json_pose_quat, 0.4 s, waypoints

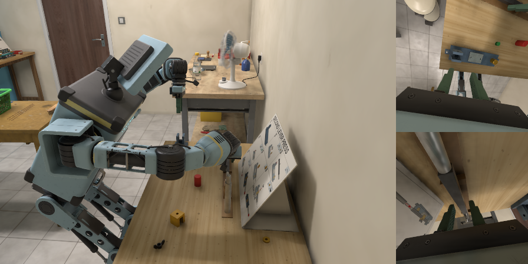R 602 87 38, 0 64 -77, -100 0 0, 33. L 354 268 209, 0 -19 -98, 0 -98 19, 39. Base. Camera 581 -1077 732, -9 90 -43, 100 9 -1
{"right": {"position": [0.602, 0.087, 0.038], "rotation": [0.242, -0.667, 0.663, 0.241], "gripper": 0.033}, "left": {"position": [0.354, 0.268, 0.209], "rotation": [0.095, 0.995, -0.002, 0.000], "gripper": 0.039}, "base": [0.000, 0.000, 0.000]}

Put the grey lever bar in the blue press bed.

{"right": {"position": [0.602, 0.096, 0.027], "rotation": [0.242, -0.666, 0.663, 0.241]}, "left": {"position": [0.354, 0.267, 0.209]}}
